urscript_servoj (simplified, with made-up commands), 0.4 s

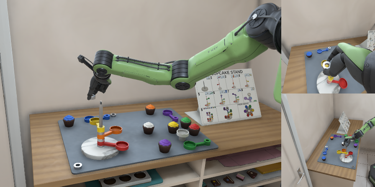R joints 23 47 74 -94 116, 479 -638 266, 35 -24 -90, -59 -81 -1, 16, tips 14 23 124, 15 64 125, 7 45 63, -10 43 56. Torso joints 919. Base. Camera 649 457 671, -31 -89 -34, -95 31 5
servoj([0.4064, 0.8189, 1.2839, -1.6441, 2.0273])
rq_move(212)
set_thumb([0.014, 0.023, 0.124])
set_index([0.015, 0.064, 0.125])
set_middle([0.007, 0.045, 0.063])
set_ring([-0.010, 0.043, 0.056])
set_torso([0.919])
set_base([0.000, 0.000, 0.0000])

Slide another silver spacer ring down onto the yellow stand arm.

servoj([0.3641, 0.8310, 1.3458, -1.8185, 2.1943])
rq_move(251)
set_thumb([0.015, 0.037, 0.121])
set_index([0.017, 0.051, 0.121])
set_middle([0.007, 0.045, 0.062])
set_ring([-0.010, 0.043, 0.055])
set_base([0.000, 0.000, -0.0004])
